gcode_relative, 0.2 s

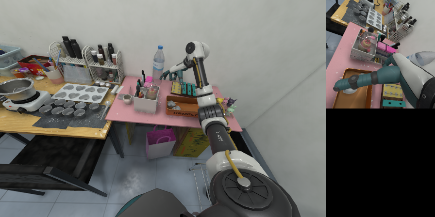R 553 -498 176, -10 -3 -99, 86 50 -10, 96, tips 95 -23 82, 20 42 63, 4 142 112, -14 122 115, -21 37 55. Base. Head -38 36. Camera 168 -59 543, 49 -49 -72, -60 -79 13

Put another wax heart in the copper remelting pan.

G91 G1 X9.4 Y13.4 Z14.6 A0.5 B-0.7 C-2.6 S95.6
